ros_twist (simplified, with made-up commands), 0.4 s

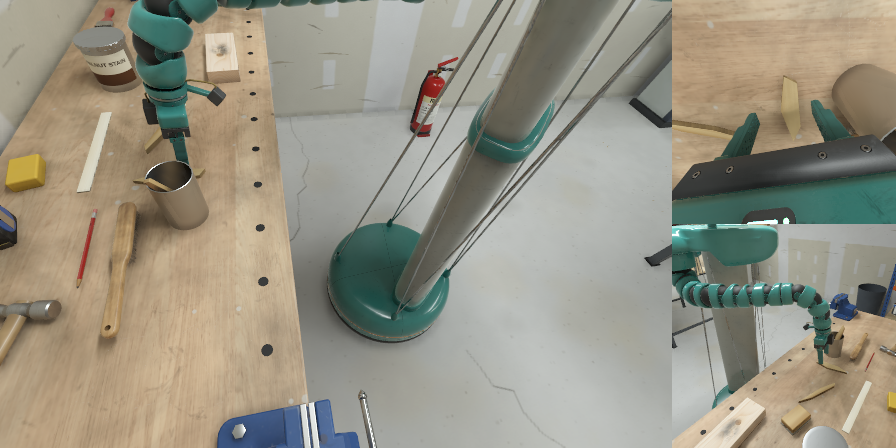R 423 468 942, 8 12 -99, -84 55 0, 73. Camera -118 726 1406, 30 -51 -80, -82 -56 6

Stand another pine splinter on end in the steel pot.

twist: {linear: {x: 0.004, y: 0.002, z: -0.085}, angular: {x: 0.00, y: -0.01, z: 0.00}}
gripper: {position: 0.066}
